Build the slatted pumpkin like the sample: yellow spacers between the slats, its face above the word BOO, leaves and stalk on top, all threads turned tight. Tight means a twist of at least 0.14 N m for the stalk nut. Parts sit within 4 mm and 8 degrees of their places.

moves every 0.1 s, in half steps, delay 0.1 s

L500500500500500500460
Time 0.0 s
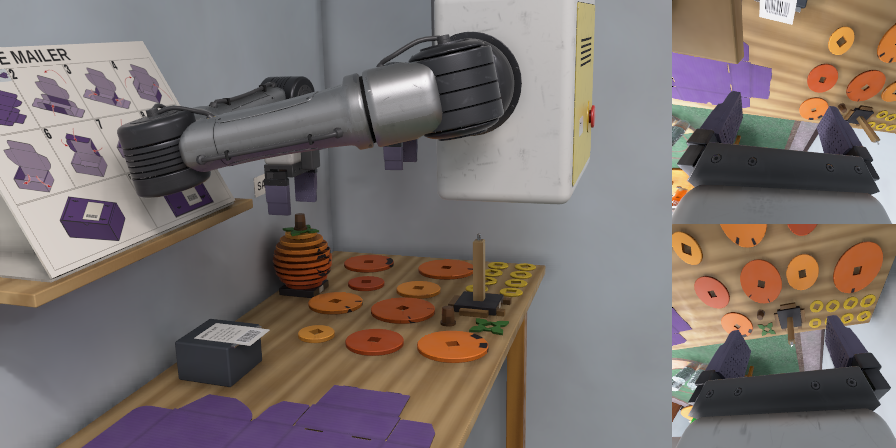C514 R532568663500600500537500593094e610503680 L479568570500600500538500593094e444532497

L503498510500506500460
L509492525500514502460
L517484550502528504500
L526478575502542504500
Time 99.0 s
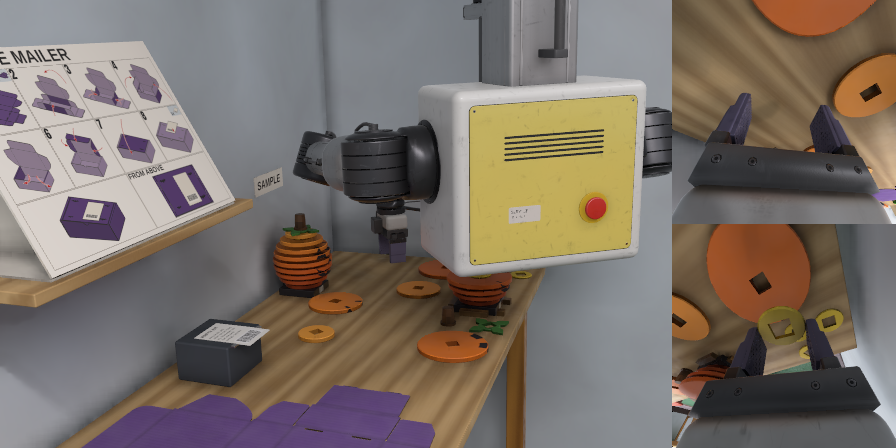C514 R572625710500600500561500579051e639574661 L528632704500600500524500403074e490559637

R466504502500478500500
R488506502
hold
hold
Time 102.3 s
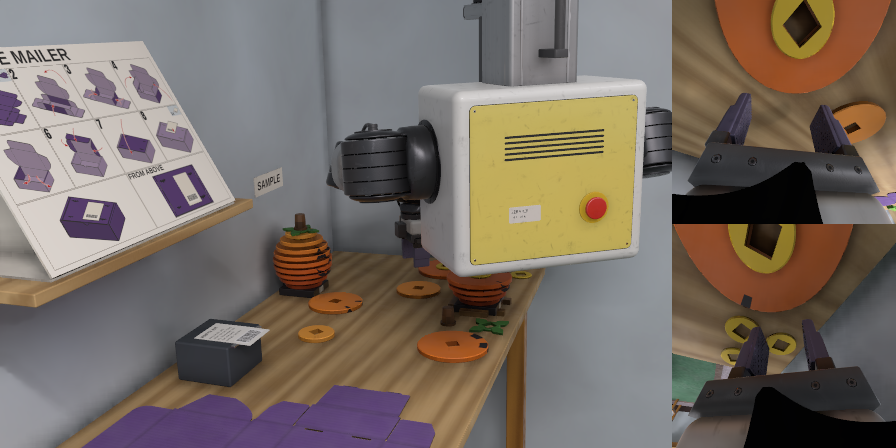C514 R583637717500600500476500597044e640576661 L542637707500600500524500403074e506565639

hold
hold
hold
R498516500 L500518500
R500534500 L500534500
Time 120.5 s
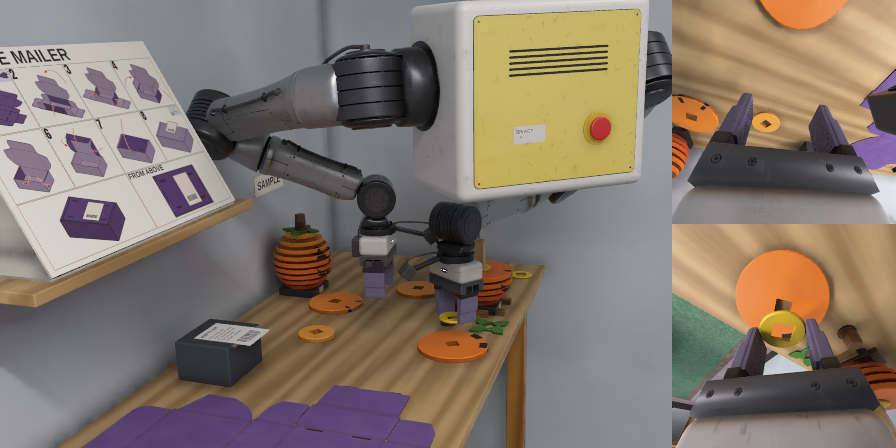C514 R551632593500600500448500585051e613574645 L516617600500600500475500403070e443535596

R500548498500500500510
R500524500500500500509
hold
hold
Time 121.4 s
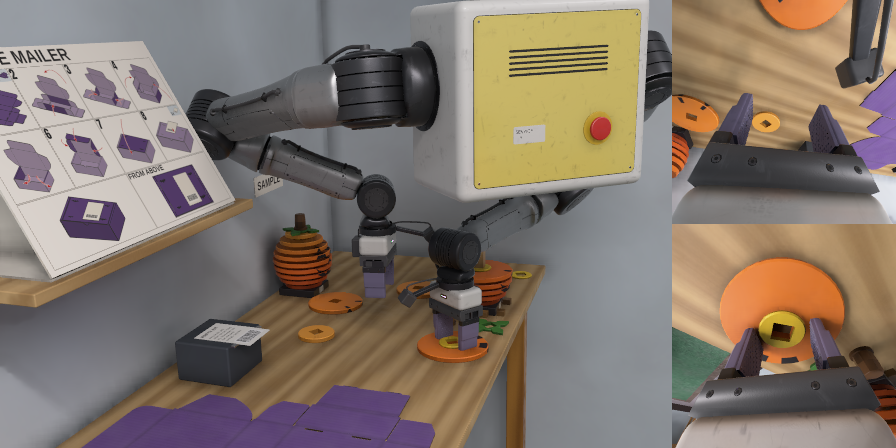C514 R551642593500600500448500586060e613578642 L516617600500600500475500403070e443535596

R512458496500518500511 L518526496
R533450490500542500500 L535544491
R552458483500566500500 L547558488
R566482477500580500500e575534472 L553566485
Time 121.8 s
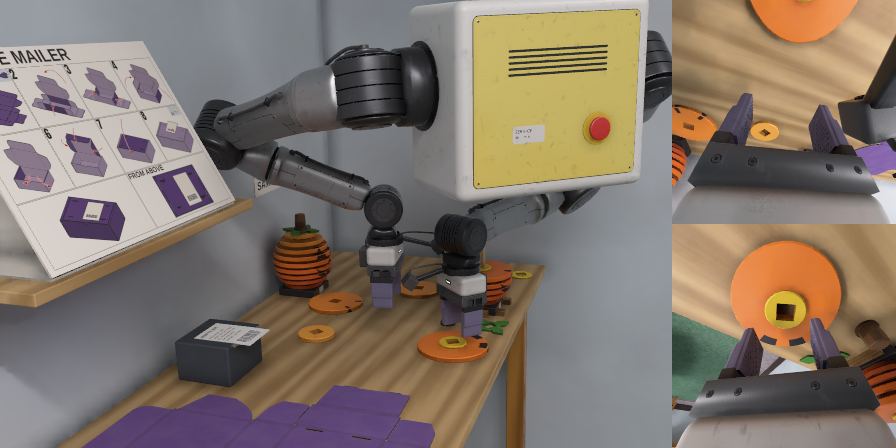C514 R555635592500600500467500594063e617578642 L520624599500600500475500403070e446540598

R568506477500582500500 L549564488
R552520481500568500500 L535548491
R535522487500546500500 L523530493
R515514494500524500500 L510514497
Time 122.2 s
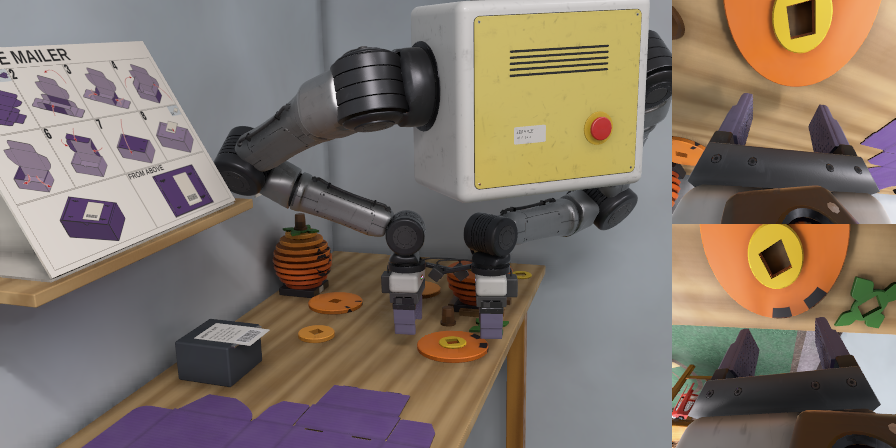C514 R567635587500600500518500598071e632585635 L530636597500600499475499403070e455552602

hold
hold
hold
L500500500
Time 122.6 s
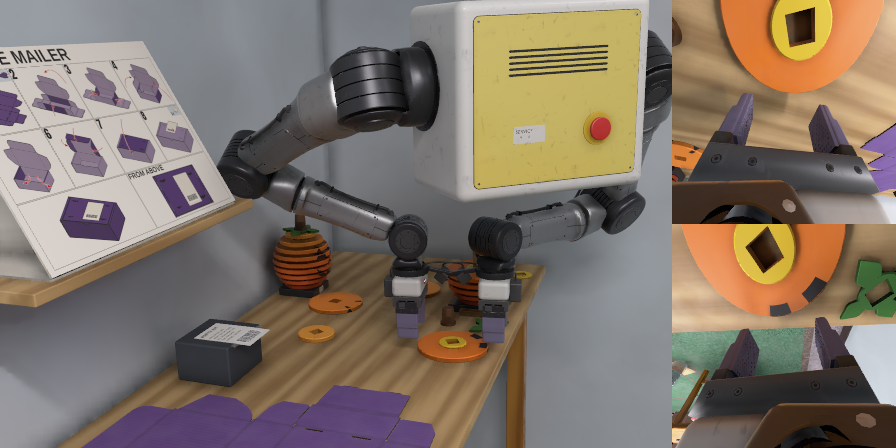C514 R568637587500600500525500597071e636587633 L530637596500600500475500403070e457554602

hold
R500502500
hold
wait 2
R500516500 L500518500
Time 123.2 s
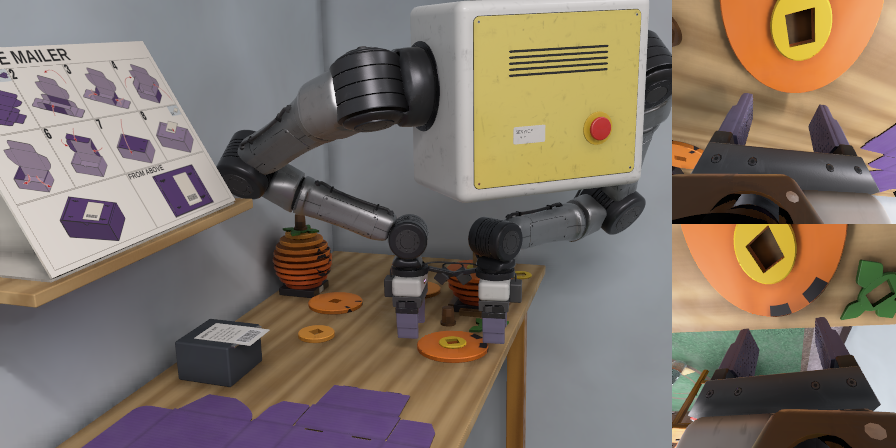C514 R568637587500600500524500597071e636587633 L530637596500600500475500403070e457554602

R500534498 L500534500
R500540498 L500542498e504532483
R498534498 L502536498502500500500e499538476
R490522503 L506522497e502530482
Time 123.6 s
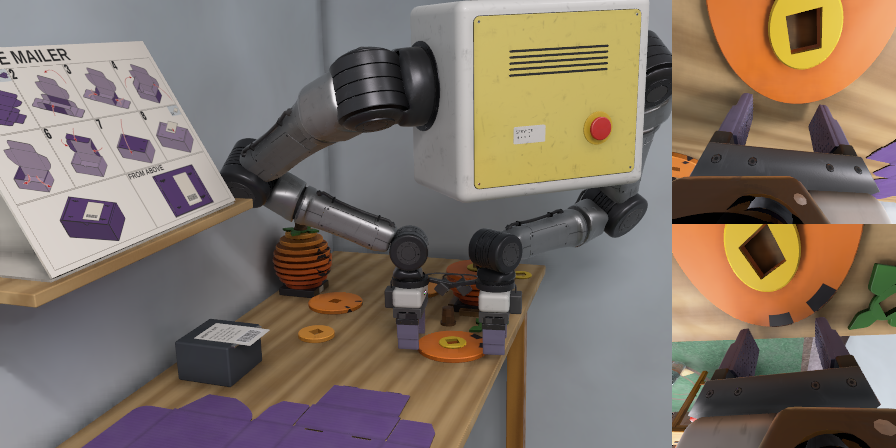C514 R568643587500600500524500597071e636588631 L530643596500600499475500403070e458558601

R486508504 L512508496e507518495
L510500499e508506501
R490498503
hold
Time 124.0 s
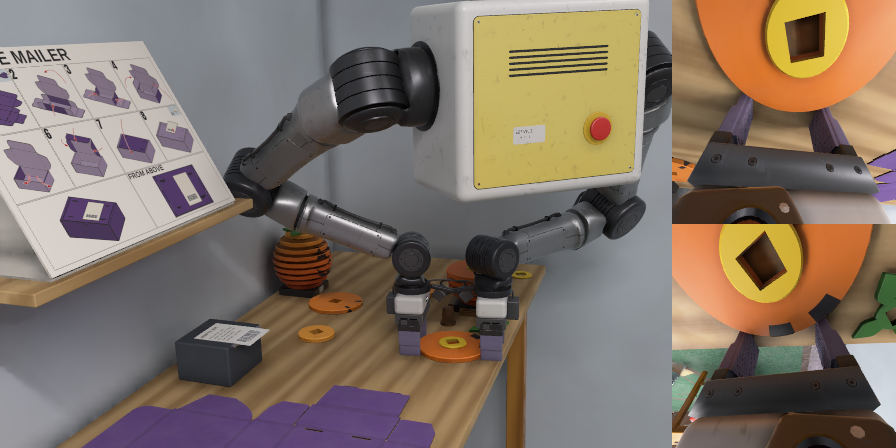C514 R567645587501600500524500597071e635589631 L531645596499600500476500403071e458562598

hold
R492478503 L508478499
R491454507 L509454505500502498500
R483428522501506504500e489478528 L503430524500506498500
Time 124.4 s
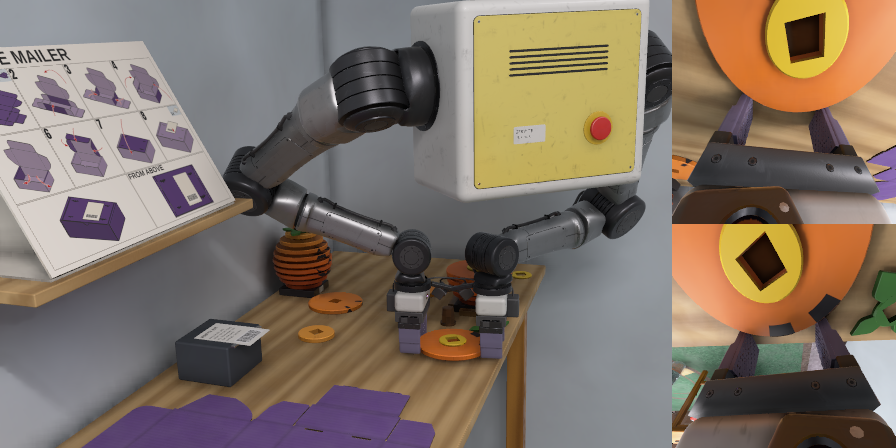C514 R567643587501600500525500597071e635589631 L531642596499600500475500403071e458561599

R477418539501510504500e487470536 L496418547500510498500
R469414554501514504500 L490414566499514496500
R468420561500516502500 L489420572499516496500
R468422561500516502500 L491424574499516496500
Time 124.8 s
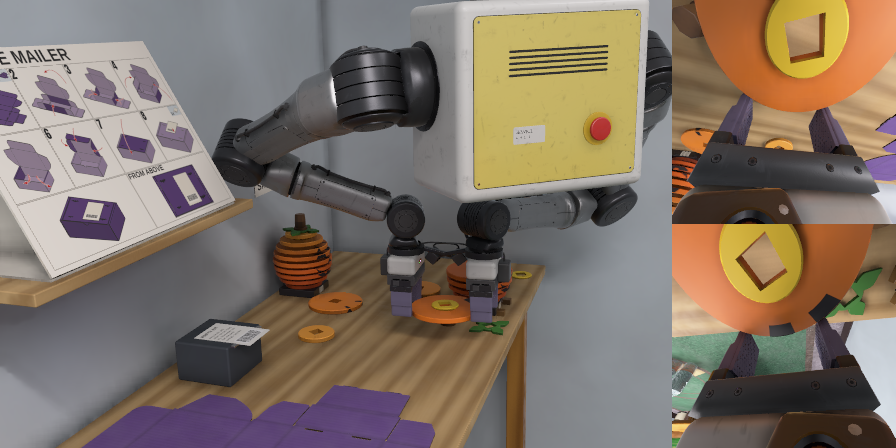C514 R564627595501600500532500595071e633584637 L528627607499600500468500405071e455549603

R466422563500516502500 L492424576500516498500
R466422563501518504500 L490422576500518498500
R466422565502518504500e479446543 L492422578499518496500
R478428565502518504500e489430552 L504430578499518496500
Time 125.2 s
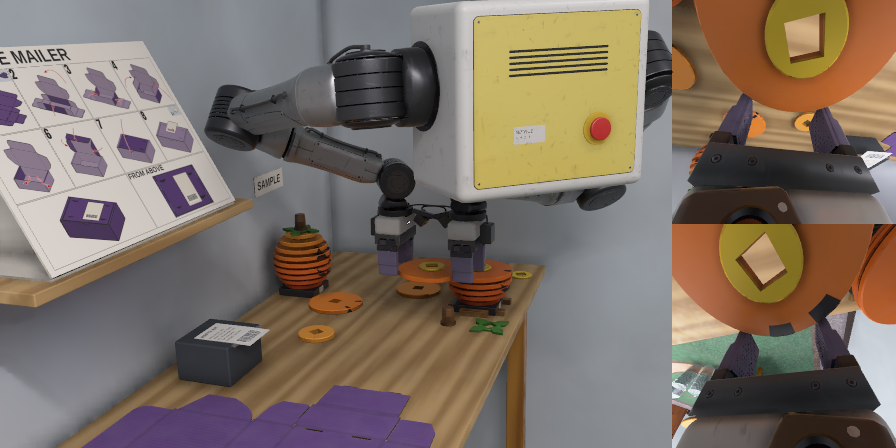C514 R558612606501600499543500590071e630577643 L525611623498600500456500410071e453533607

R495436567500518502500e512436543 L522438580499518496500
R527458565500518502500e549458522 L554460576500520498500
R554480558501518504500e581470506 L584480570500520498500
R573494553502518504500 L601496561498518496500
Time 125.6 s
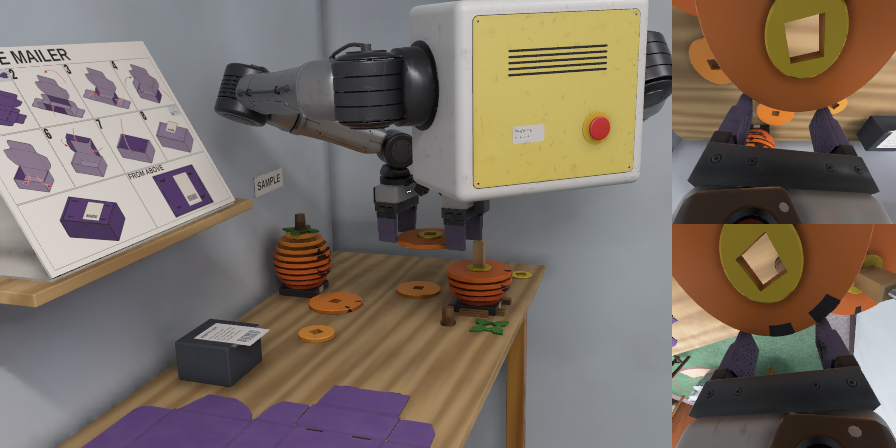C514 R561601619501600499555500584071e633566651 L529601639498600501445500417071e457523611

R577498552502518502500 L605500561499518496500
R573500553502518502500 L601500560500518498500e601512545
R569500551502516502500 L598500556500516498500e598510538
R558500541502512502500 L582500542499512496500e578510526
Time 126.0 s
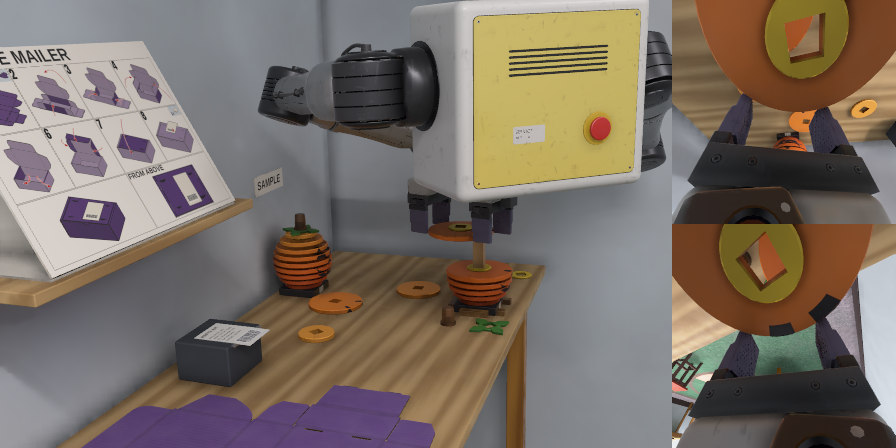C514 R577601628501600499565500576071e653561649 L548601653499600500435499424071e476525622

R540500531502510502500 L560500526499510496500
R514500518 L534500510
R501498510
L509500495
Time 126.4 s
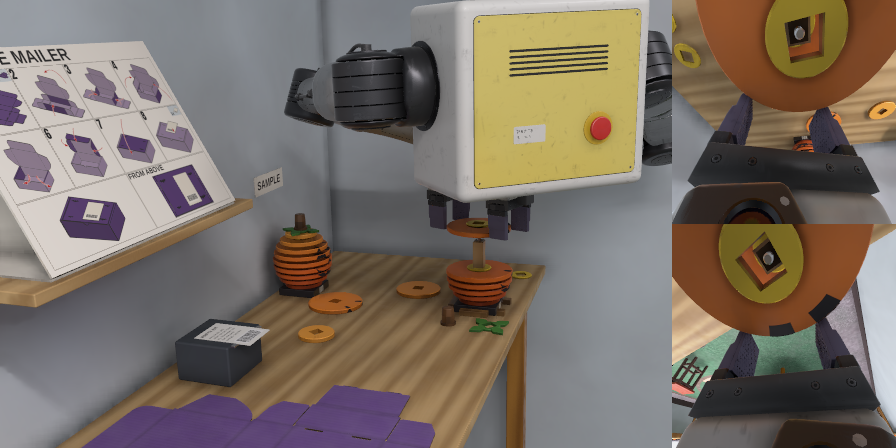C514 R585602633501600499569500573071e665557645 L557601659499600501431500428071e488527626

hold
hold
R497516506 L509518495
R497532506 L511534494
R497536504 L511538493
